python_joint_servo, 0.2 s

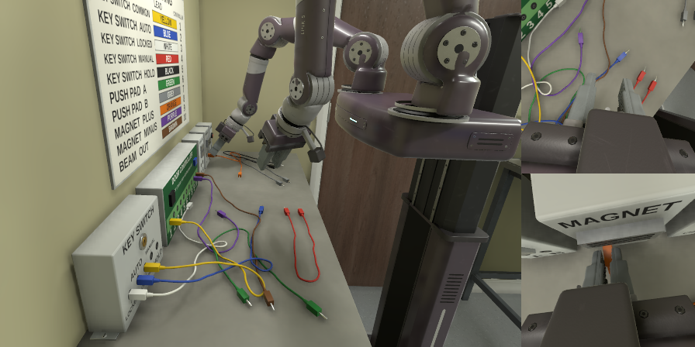R joints 34 66 15 84 -57 -24 24, 528 -416 67, 58 3 -82, 2 -100 -2, 11. L joints -6 11 51 121 -52 -37 -3, 328 54 191, 28 -51 -81, -87 -50 1, 31. Torso joints 881. Base. Camera 361 722 419, -2 -93 -36, -100 1 4
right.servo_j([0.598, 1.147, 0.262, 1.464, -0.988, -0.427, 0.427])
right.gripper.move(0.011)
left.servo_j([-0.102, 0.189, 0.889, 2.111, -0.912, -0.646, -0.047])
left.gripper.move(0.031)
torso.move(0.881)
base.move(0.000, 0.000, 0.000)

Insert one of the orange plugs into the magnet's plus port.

right.servo_j([0.589, 1.169, 0.249, 1.437, -0.994, -0.434, 0.442])
right.gripper.move(0.000)
left.servo_j([-0.101, 0.193, 0.885, 2.108, -0.917, -0.644, -0.042])
